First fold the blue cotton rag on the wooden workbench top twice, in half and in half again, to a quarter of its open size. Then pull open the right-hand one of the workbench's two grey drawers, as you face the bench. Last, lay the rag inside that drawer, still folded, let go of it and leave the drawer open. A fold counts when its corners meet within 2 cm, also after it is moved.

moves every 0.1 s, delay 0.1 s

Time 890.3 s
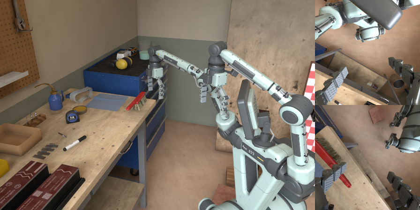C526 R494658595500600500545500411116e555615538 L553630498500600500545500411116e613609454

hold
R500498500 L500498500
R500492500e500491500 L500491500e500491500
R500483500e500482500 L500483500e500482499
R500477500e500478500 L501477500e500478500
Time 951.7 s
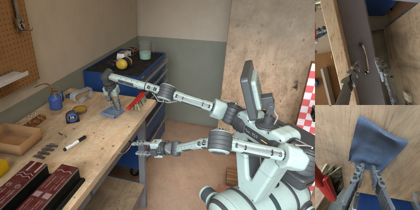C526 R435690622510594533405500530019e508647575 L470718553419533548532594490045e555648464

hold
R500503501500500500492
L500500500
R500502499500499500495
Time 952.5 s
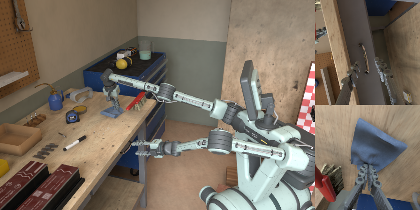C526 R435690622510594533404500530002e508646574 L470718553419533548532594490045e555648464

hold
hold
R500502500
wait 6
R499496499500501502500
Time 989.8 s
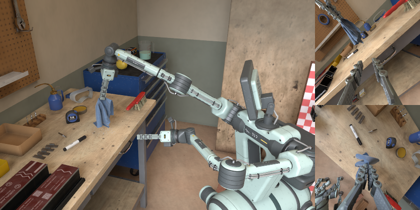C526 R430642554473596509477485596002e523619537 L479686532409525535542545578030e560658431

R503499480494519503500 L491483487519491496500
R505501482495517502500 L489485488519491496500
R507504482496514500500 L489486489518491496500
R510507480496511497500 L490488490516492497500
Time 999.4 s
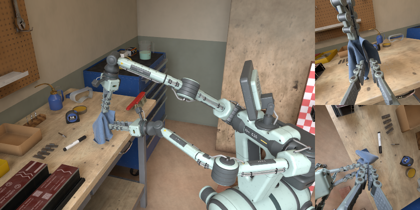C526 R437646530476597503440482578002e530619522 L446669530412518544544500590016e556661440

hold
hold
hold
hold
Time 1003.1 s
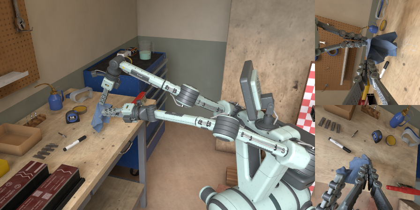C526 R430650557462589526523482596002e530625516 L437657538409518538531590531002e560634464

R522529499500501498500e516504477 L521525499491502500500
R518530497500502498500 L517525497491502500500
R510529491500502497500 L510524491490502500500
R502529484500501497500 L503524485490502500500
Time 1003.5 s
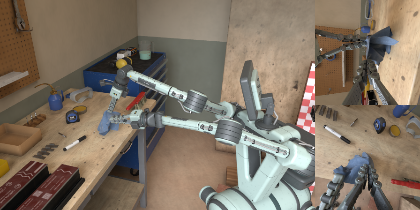C526 R440662557464590526525482595002e537627506 L446667538410522537530594517002e561633457

R498528479499500497500 L497522477491502499500
R496527475499500497500 L496520474493502499500
R495525474 L496518473494502499500
R495524473 L495518475494502500500
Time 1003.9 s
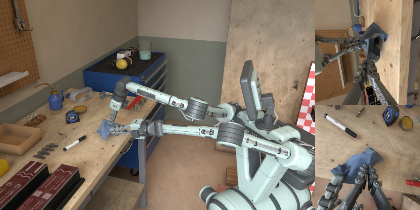C526 R440675548468591525524482595002e537633501 L446676529411527537530595504002e561634452

R495521475e504503494 L495515475496501500500e501501491
R495518477e505493499 L495514477497501499500e501501492
R496513481e504493501 L496510482497500499500e500503492
R497509487e502496500 L497507487498500500500e500503494
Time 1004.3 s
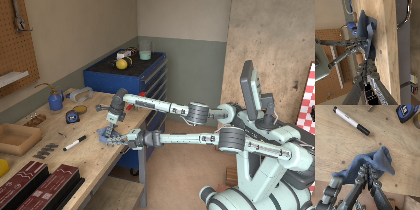C526 R438684537469591526524482595002e539635499 L444683518412530537531595497002e561635447

R498505494e501498500 L499503494e500501498
L500501498499500500500
hold
hold
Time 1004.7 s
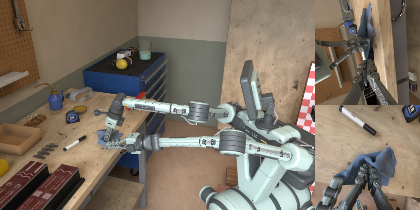C526 R437687533469591525524482595002e539635499 L443685514412531537531595495002e561636445

hold
hold
hold
R500500501
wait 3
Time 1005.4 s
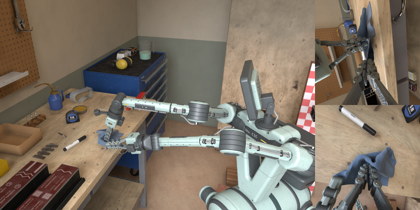C526 R437687533469591525524482595002e539634499 L443685514412531536531595495002e561636446

R500500500500500500516
hold
hold
hold
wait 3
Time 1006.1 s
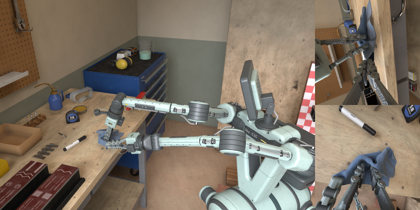C526 R437687533469591525524482595018e539634499 L443685514412531536531595495002e561636446

hold
hold
R500499500
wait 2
R501495501498500500500
R503487502496500500500
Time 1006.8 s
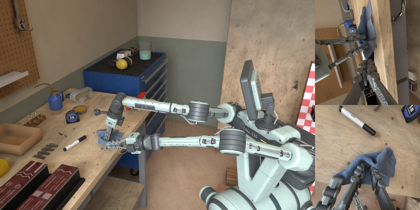C526 R437686533469592525524482595018e539634499 L443685514412531536531595495002e561636446

R508481506494501500500
R514479513492501499500
R519484521492500500500
R525494527493500501500
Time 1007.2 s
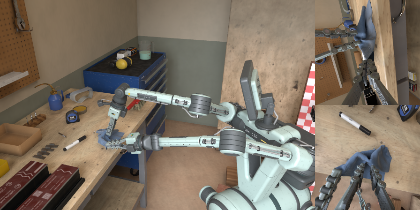C526 R441678538469594516525492596018e541628502 L443685514412531537531595495002e561636446

R524505526494500501500e514480505
R518515522e510481508
R512519516499500500500e505490505
R507518509e501499501
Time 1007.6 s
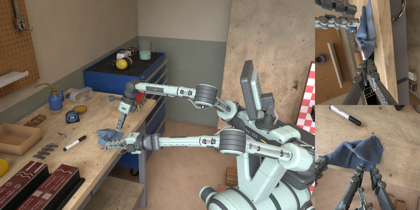C526 R450682548467594509525499597018e546619504 L443685514412531536531595495002e561636446

R503512504e499502500
R501506502
R500501500
hold
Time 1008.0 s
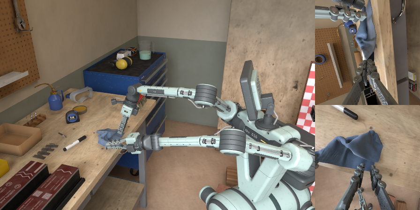C526 R452686550467594509525500597018e546619505 L443685514412531536531595495002e561636446

hold
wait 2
R500500499
hold
hold
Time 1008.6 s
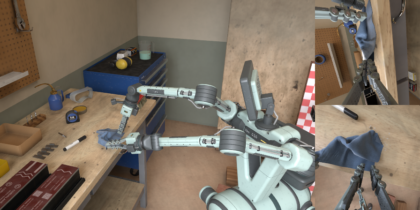C526 R452686550467594509525499597018e546619504 L443685514412531536531595495002e561636446

hold
R500504502
R499509504
R499510504
R500508502
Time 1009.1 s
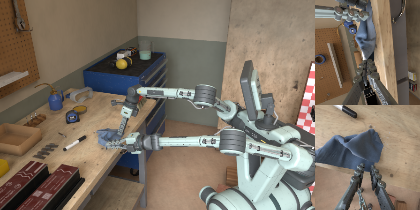C526 R451689551467594509525499597018e545619505 L443685514412531536531595495002e561636446

hold
hold
R500502500500500500491
R500502500500500500491
R500503499500500499491
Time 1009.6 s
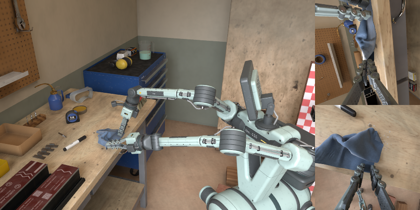C526 R451690551467594509525500597018e545620505 L443685514412531536531595495002e561636446

hold
R500502500500500500493
R500502501500500500500
hold
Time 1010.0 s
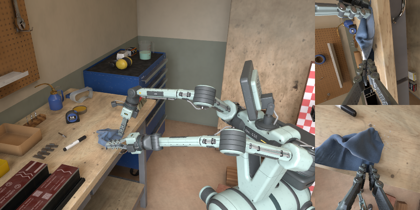C526 R451690551467594509525500597008e545620505 L443685514412531536531595495002e561636446

hold
hold
R500501500500500500495
hold
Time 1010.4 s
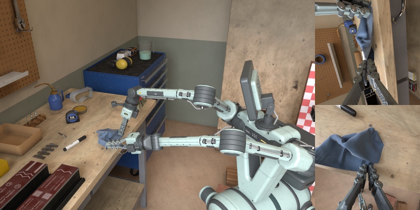C526 R451690551467594509525500597004e545620505 L443685514412531536531595495002e561636446

hold
hold
hold
hold
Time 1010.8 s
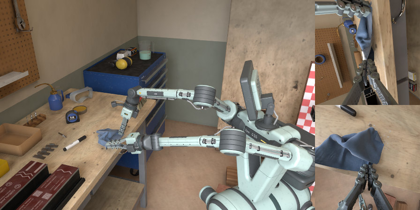C526 R451690551467594509525500597002e545620505 L443685514412531536531595495002e561636446

hold
R500502500
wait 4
R500503500
R500502500
R500499500500500499500 L500498500
R500494500499500499500 L500495500
R501486501498500499500 L501491500500499500500
R501478502498500499500 L501488500500499501500
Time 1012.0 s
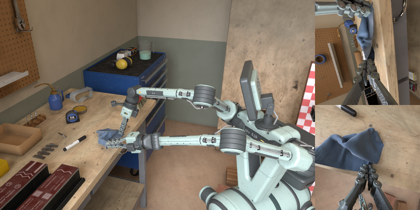C526 R451688551468594508525500597002e545620505 L443684514412531536531595495002e562635446

R501474502498500499500 L501486500500499501500
R502473502498500499500 L502483499501499501500
R504469501497500498500 L504478499501499501500e507486499
R507464500496501497500 L507471499500499501500e510480500
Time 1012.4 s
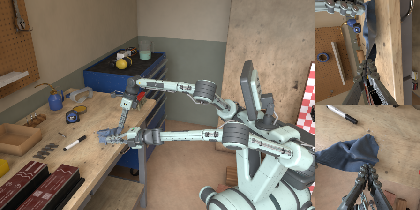C526 R452677552470595505525503597002e546616508 L444677514411529535530595496002e564630447

R510460499496501497500 L510464498500499502500e515473503
R512457499496502497500 L512460497500498502500e520469505
R514458498496502497500 L514461497
R515463498496501497500 L514464497501499501500
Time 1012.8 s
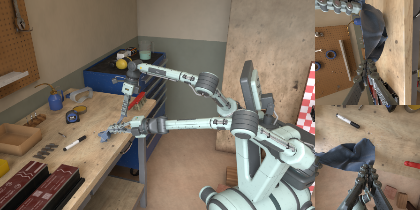C526 R457659551474597500527507596002e548610513 L449661513409527533527596497002e570620448

R515468498496501498500e509486510 L515468496
R516472496496501498500e511487508 L516473495500499501500
R518475495497500497500e511490505 L517475495500499501500
R518478495498500498500 L517478496500499501500
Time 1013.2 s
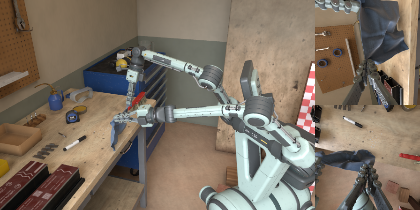C526 R464645550478597495529512595002e552604517 L456647511409525532526597498002e580608449

R514483497498501498500 L514483496500499501500
R510489498 L510490498
R504495499 L504495499
hold
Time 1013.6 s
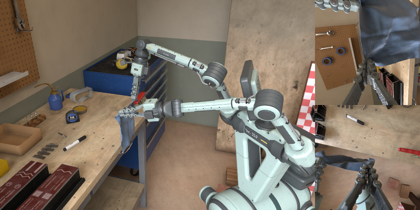C526 R470638549480598493530513595002e556601517 L461641510408524531525597499002e587602448

L500500500
hold
hold
hold
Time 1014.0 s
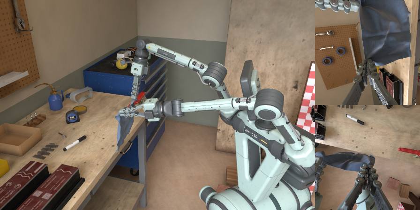C526 R470638549480598493530513595002e556601517 L461641510408524531525597499002e587601448

hold
hold
hold
hold
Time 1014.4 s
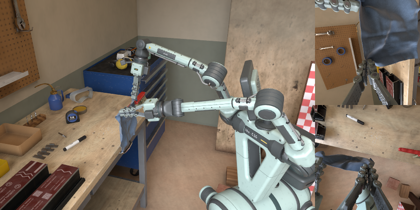C526 R470638549480598493530513595002e556601517 L461641510408524531525597499002e587601448

hold
hold
hold
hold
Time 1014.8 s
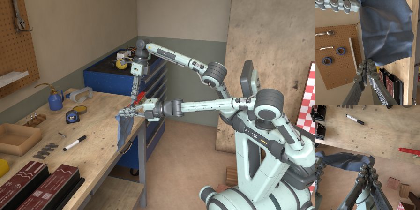C526 R470638549480598493530513595002e556601517 L461641510408524531525597499002e587601448

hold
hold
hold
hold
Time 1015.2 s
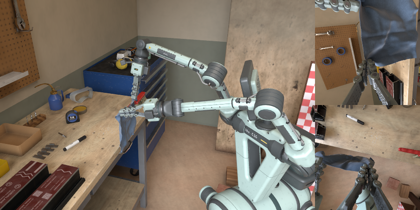C526 R470638549480598493530513595002e556601517 L461641510408524531525597499002e587601448

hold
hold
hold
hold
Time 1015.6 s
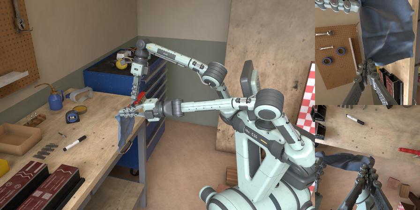C526 R470638549480598493530513595002e556601517 L461641510408524531525597499002e587601448

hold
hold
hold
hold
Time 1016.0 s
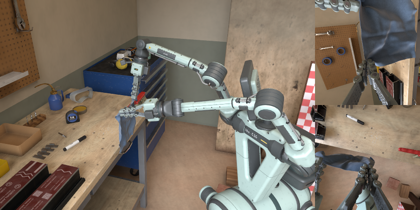C526 R470638549480598493530513595002e556601517 L461641510408524531525597499002e587601448

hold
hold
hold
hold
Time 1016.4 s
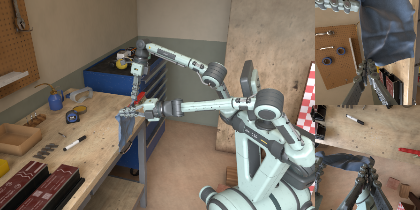C526 R470638549480598493530513595002e556601517 L461641510408524531525597499002e587601448

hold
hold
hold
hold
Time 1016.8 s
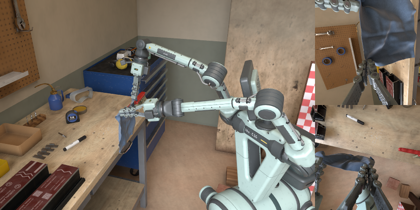C526 R470638549480598493530513595002e556601517 L461641510408524531525597499002e587601448

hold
R499506500 L499506500
R499514500 L498513500
R497522500 L496521501500500499500
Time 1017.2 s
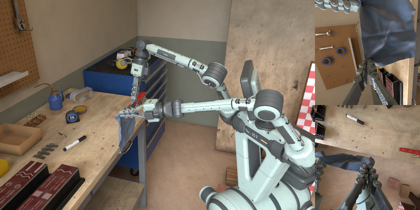C526 R470640549480598493530513594002e556601517 L461642510408524531525597499002e587602448

R496526501 L495526502
R494527501 L494527502499500499500
R492525502 L492525502
R487520504 L487520504500500500500
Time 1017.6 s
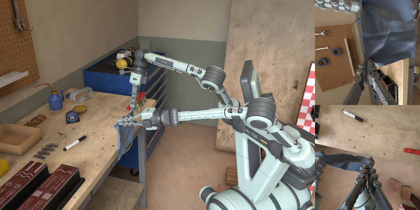C526 R468651549480598493530513595002e555604514 L459653510408526531526596498002e581608445

R480515506e484503510 L480515506501500501500
R474512508 L474512508
R471511509 L472511509502500501500
R471512509 L472511509
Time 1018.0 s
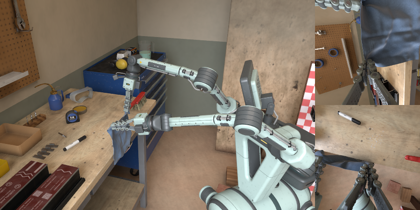C526 R458657552481598493530513595002e547606518 L449660513408525531526597500002e573616448

R473511508500500502500 L472512508502499501500
R473511509500500503500 L473511508503499501500
R473511509500500503500 L473511508503499501500
R475511507500500503500 L474511508502499501500
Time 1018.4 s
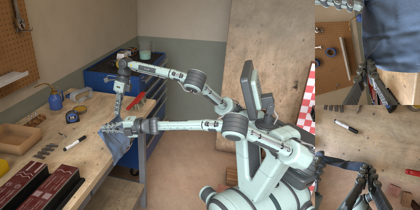C526 R446663556479597493530513595002e537611524 L437665517408523531525597504002e564626455

R478510506501501503500 L478510507502500501500
R484507505 L484506505
R490504503 L489504502501499501500
R495501502500500501500
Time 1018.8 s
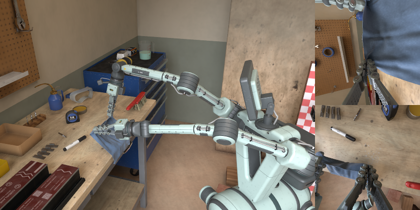C526 R437667558476597494530513594002e530615528 L428669520407521532524597506002e559636463

L499499500
hold
hold
hold
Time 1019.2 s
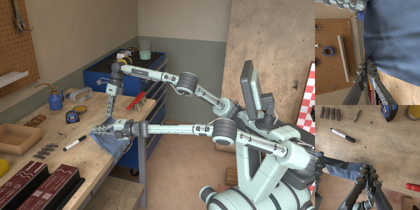C526 R436667559475597494530513595002e530615529 L427669520407520531524597507002e559637464

hold
hold
hold
hold
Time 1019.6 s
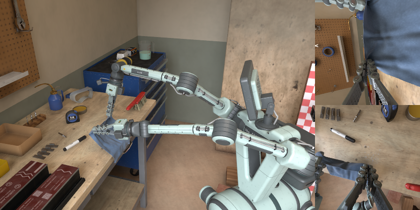C526 R436667559475597494530513595002e530615529 L427669520407520531524597507002e559637464

hold
hold
hold
hold
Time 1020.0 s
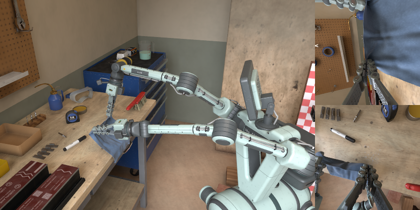C526 R436667558475597494530513595002e530615529 L427669520407520531524597507002e559637464

hold
R497501501500500501500 L497501502502500501500
R494501502 L494502503504500503500
R490502503500500502500 L490504504506500505500
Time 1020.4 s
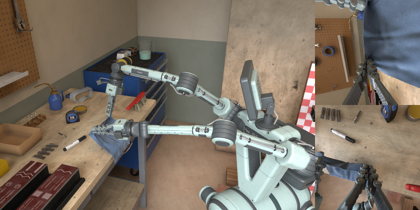C526 R436667559474597494530513595002e529616529 L427669521407519531523597509002e558638464

R488503504501500503500 L487504503507500506500
R488504503501500503500 L487504503506500506500
R490505503501501503500 L489506502505499505500
R493509503501501503500 L492511502e496534503
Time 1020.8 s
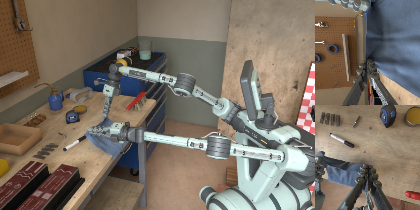C526 R431668560471596496530513595002e527617531 L421671522406509532515597517002e554653463

R495513502 L495514502501500500500e497534501
R497515501501500502500 L498515501e497527500
R498514501 L499513500e500517499
R500508500500500501500 L500507500499500500500e500509500
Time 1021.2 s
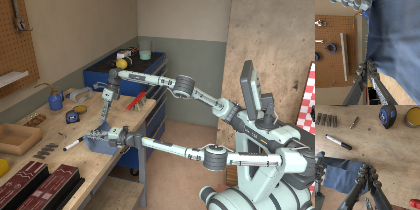C526 R429674561468595497530513595002e526619529 L420677522406508532515597519002e553666464

hold
hold
hold
hold
hold
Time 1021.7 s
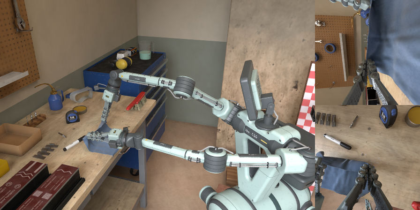C526 R429675561467594497530513595002e526620529 L419678522406509532515597518002e553668464

R505492498 L504492499
R511483496500500499500 L510482497500500499500e501477483
R519472494499500498500 L518471494e505457476
R525465493499500498500 L525466492499500499500e510443474
